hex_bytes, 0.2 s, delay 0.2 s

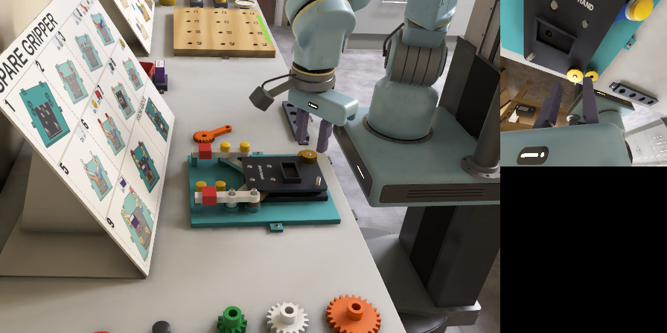R 114 413 720, 1 100 0, -72 1 70, 32. Camera 1337, 4 55 83, 100 -7 0

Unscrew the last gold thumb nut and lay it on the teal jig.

7F480689A7EA81180A8E9
